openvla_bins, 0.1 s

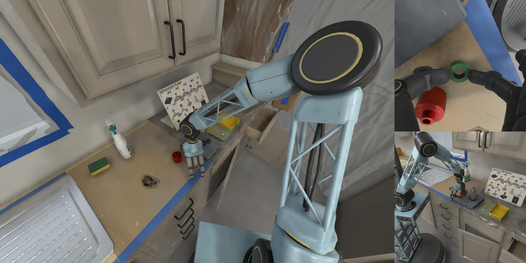R -24 167 819, 1 72 70, 24 67 -70, 26, tips 0 -27 158, 30 94 176, 0 22 160, -30 95 177. Base. Head 10 44. Camera 1640, 0 -72 -70

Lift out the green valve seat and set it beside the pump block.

128 130 130 128 128 128 19 128 125 129 128 128 128 128 131 130 128 128 128 128 128 128 128 128
